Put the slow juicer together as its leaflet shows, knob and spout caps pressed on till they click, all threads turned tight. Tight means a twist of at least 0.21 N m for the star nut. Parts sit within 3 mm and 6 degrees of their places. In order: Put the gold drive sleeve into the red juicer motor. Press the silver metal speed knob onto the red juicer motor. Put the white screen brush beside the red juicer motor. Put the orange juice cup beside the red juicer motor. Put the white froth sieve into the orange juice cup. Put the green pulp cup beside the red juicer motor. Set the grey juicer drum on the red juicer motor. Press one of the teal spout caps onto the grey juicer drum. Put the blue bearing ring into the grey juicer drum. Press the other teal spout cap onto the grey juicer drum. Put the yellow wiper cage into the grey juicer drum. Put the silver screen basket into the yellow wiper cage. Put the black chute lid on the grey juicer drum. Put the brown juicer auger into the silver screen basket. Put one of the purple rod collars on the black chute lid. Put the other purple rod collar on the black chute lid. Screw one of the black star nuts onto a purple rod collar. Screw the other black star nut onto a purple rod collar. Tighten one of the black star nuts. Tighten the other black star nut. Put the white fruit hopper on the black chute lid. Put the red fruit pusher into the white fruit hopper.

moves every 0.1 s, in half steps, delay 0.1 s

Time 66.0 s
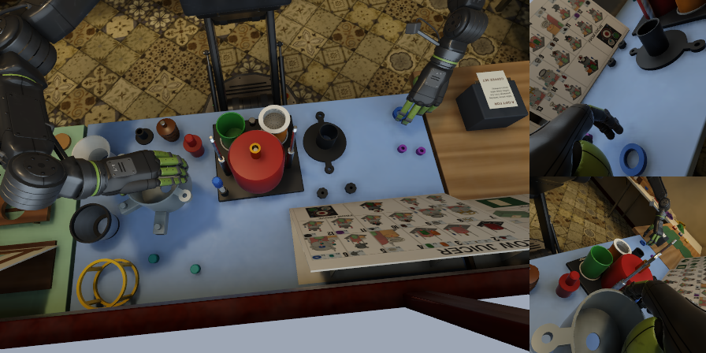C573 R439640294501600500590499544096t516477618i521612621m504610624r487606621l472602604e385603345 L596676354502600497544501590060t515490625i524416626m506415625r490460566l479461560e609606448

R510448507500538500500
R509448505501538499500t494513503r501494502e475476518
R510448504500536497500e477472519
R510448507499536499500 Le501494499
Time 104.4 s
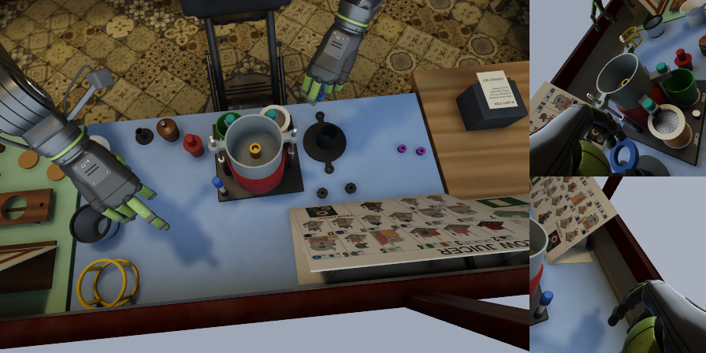C573 R440625281504600499567497426091t515488623i521559625m504628620r488559622l472576609e372581357 L523631341502600499554500584035t515480624i524430625m506430625r490457556l478458551e605586400

R428538439506532497500 L419464455t503482496
R434552445506532497500e509518487 L426474442500504500500e435466420
R440564450506532497500e512520484 L431484430500504500500e432474426
R444570451506532497500e516528480 L433492425499504501500
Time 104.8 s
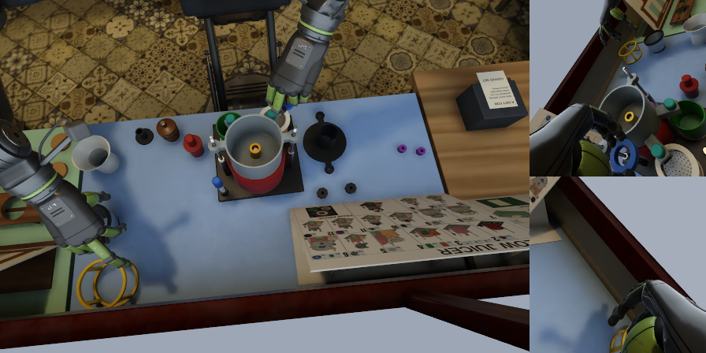C573 R424635267507600504547500412091t515488623i521559625m504628620r488559622l472576609e373586355 L506624329502600500556499583035t516480624i524430625m506430625r490457556l478458551e592577381

R446574453506532497500e520532478 L436500427499504501500
R447574454506530497500 L444508434499504501500
R447572457506530497500 L463526455
R452568458506530497500 L482546475
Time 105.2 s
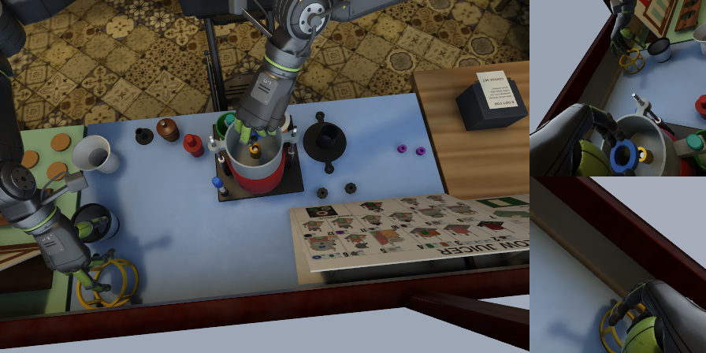C573 R412652257511599507526504403091t515488623i521559625m504628620r488559622l472576609e377592350 L492625314502600500558499581035t516480624i524430625m506430625r490457556l478458551e577576367

R462552467504524498500 L495554490
R477534478503516500500 L500554500
R490514490500508500500 L502540504
R497502500 L503526503
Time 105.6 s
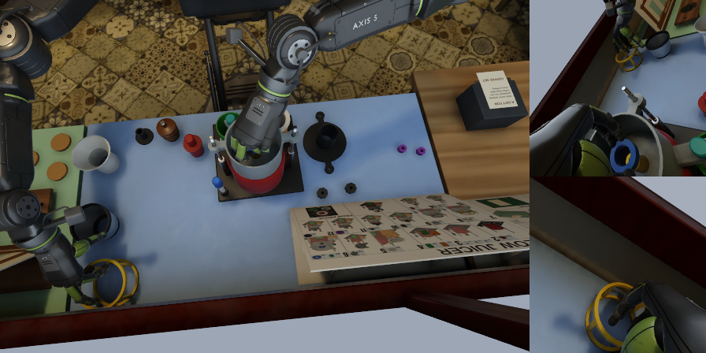C573 R405663250514599509510508401091t515488623i521559625m504628620r488559622l472576609e385601345 L490637311502600500558499581035t516480624i524430625m506430625r490457556l478458551e575581363

L503512503
hold
hold
hold
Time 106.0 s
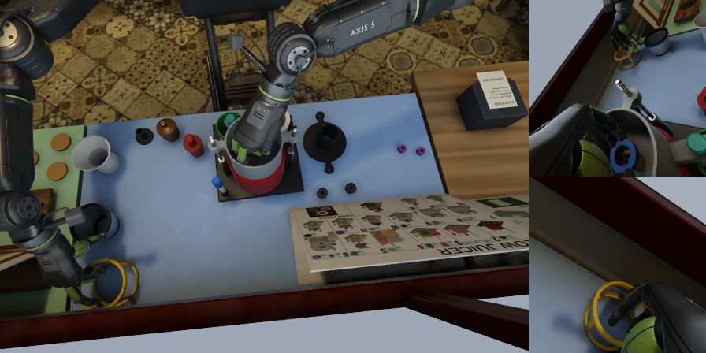C573 R404663250514599508510507401091t515488623i521559625m504628620r488559622l472576609e385601345 L491639312501600499558500581035t516480624i524430625m506430625r490457556l478458551e575583363

hold
hold
R504494504 L504498504
L506498503
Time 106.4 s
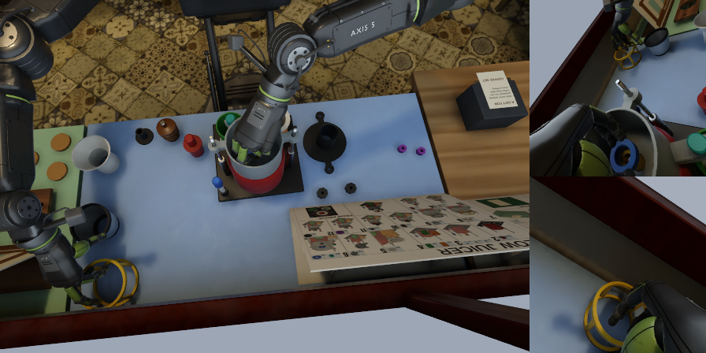C573 R405663250514599508510507401091t515488623i521559625m504628620r488559622l472576609e385601345 L491639312501600499558500581035t516480624i524430625m506430625r490457556l478458551e575583363

hold
L503498503
hold
hold
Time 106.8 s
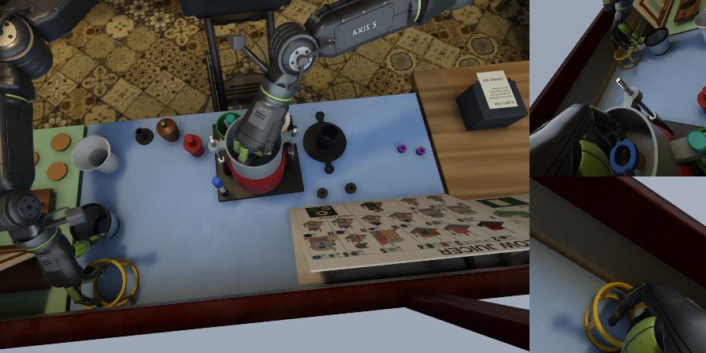C573 R405663250514599508510507401091t515488623i521559625m504628620r488559622l472576609e385601345 L491640312501600499558500581035t516480624i524430625m506430625r490457556l478458551e575584363

R503496503 L502502504499500501500e501498501
L502506504497502503500e503500503
L503508503
L503510503499500501500
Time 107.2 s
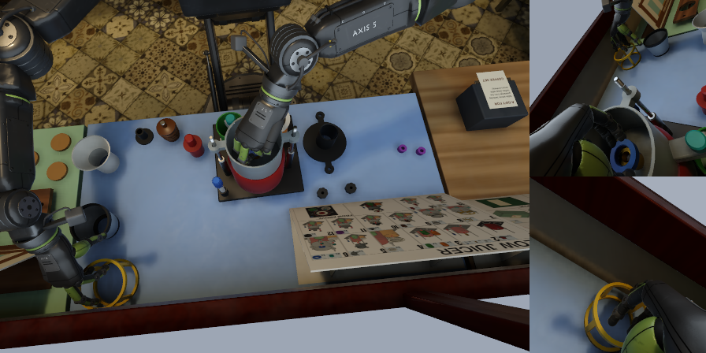C573 R405663250514599508510507401091t515488623i521559625m504628620r488559622l472576609e385601345 L491641312500600498559501581035t516480624i524430625m506430625r490457556l478458551e576583363

L501510501
L501510501
L501510501
L503510503t501482496
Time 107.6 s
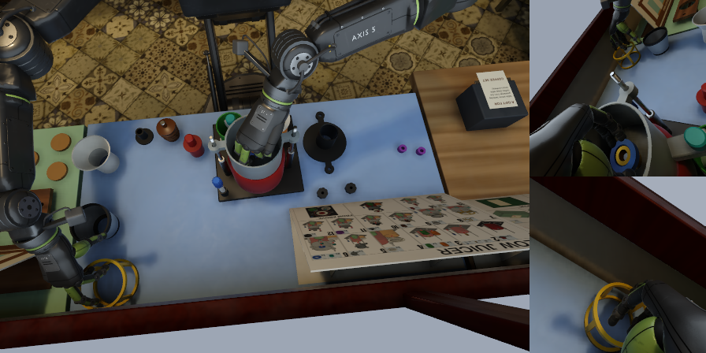C573 R405663250514599508510507401091t515488623i521559625m504628620r488559622l472576609e385601345 L491643312500600498559502581035t516480624i524430625m506430625r490457556l478458551e576585363

L502508504
L503508503
L501510501
L501510501
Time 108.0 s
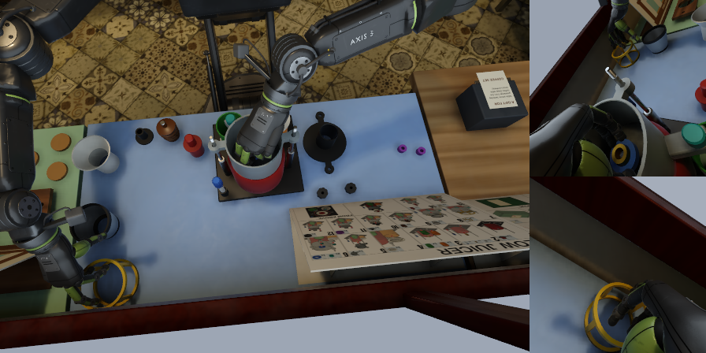C573 R405663250514599508510507401091t515488623i521559625m504628620r488559622l472576609e385601345 L491646312500600498559502581035t516480624i524430625m506430625r490457556l478458551e576586363

L500510503
L502510504
L503510503
L501508501
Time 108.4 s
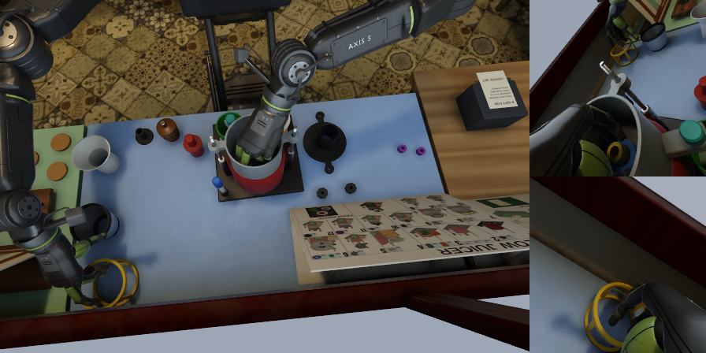C573 R405663250514599508510507401091t515488623i521559625m504628620r488559622l472576609e385601345 L491648312500600498559502581035t516480624i524430625m506430625r490457556l478458551e576588362

L501504501
hold
hold
R502506504 L502498504500498500500t501484497i499509498m500506498
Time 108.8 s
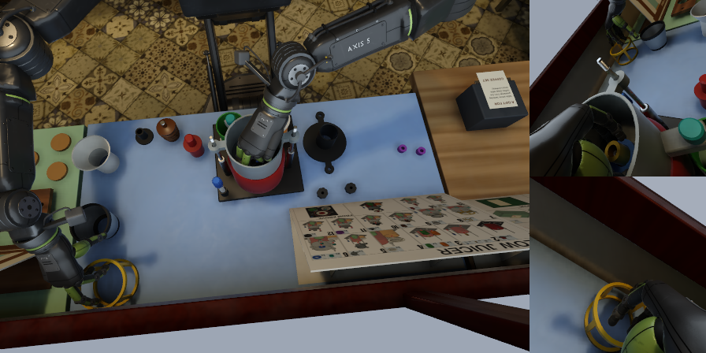C573 R405663250514599508510507401091t515488623i521559625m504628620r488559622l472576609e385601345 L491649312500600498559502581035t516480624i524430625m506430625r490457556l478458551e576589362

R502518504 L503498506t500494499i499504499m500503499
R503530503 L502498504500498500500t500501500i500499500m500499500
R504536501 L503496503t500503500i500497500m500497500
R503534503 L503484503t500504500i500496500m500495500
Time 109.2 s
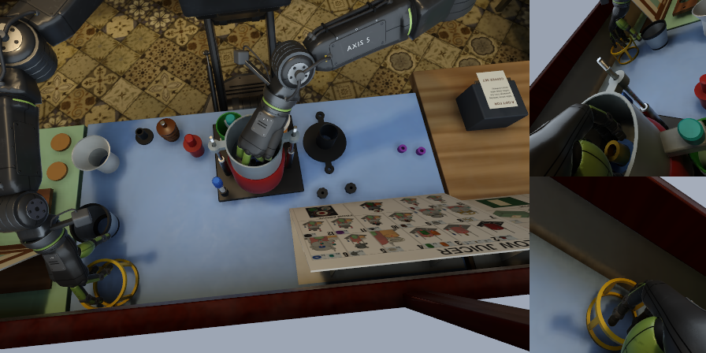C573 R405668250514599509510507401091t515488623i521559625m504628620r488559622l472576609e385603344 L491649312500600498558501582038t515482624i524429626m506429625r490457556l478458551e576589362

R502522504 L503468503500502500500
R500508503 L500446503t500501500i500496500m500497500r500501501l500501501
L501430501m500498500e496460507
L501422501m500498500
